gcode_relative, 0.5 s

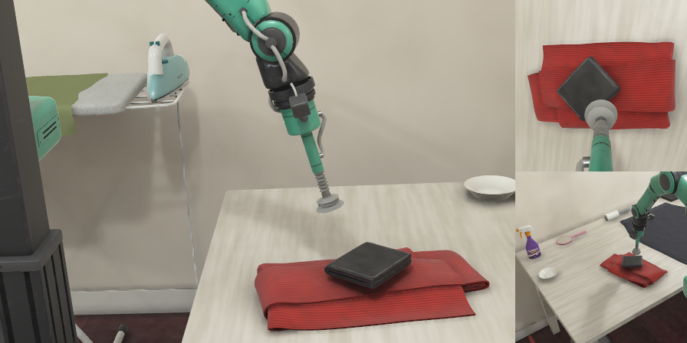R 12 -544 907, -2 -26 -97, -22 94 -25, 40. Camera -1166 -542 1377, 94 8 -33, 7 -100 -6

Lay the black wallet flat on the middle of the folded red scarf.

G91 G1 X0.5 Y8.2 Z13.0 A0.1 B-0.1 C0.0 S40.0
